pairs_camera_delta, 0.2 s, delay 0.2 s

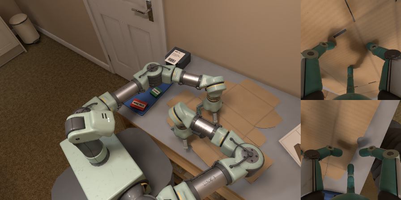R 172 183 1030, 23 54 81, -86 50 -9, 45, tips 0 -31 132, 26 15 133, -26 15 132. L 309 80 1102, 13 61 79, 79 -54 28, 90, tips 0 52 147, 46 -27 146, -45 -28 147. Base. Camera 978, -14 -60 -79

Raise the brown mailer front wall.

R: position x=-14 y=+19 z=+27 rotation rx=-0.3 ry=+0.2 rz=+0.7 grip=+1 thumb thumb_x=+0 thumb_y=+0 thumb_z=+0 index index_x=+0 index_y=+0 index_z=+0 middle middle_x=+0 middle_y=+0 middle_z=+0 | L: position x=-2 y=+15 z=+18 rotation rx=-0.3 ry=-0.9 rz=+1.1 grip=+4 thumb thumb_x=+0 thumb_y=+2 thumb_z=+1 index index_x=-2 index_y=-2 index_z=+1 middle middle_x=+0 middle_y=-8 middle_z=+0 | base forward=+0 left=+0 turn_left=+0.0
